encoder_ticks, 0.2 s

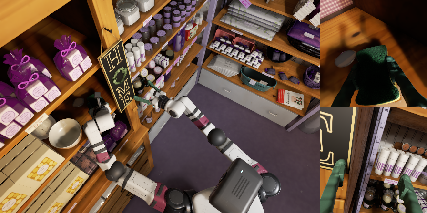R joints 95 -12 33 -153 31 -6, 624 257 1451, 73 69 -7, 69 -73 0, 100. L joints 70 71 66 -137 88 7, 578 492 1475, 80 32 -50, 36 -93 -1, 44. Torso joints 912. Camera 19 259 2314, 49 -7 -87, -17 -98 -2
3127,1912,2419,306,2400,1974,100,2840,2853,2797,486,3044,2122,44,912

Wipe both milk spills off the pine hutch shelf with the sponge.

3155,1912,2356,328,2364,1961,100,2870,2836,2700,440,2994,2077,42,911
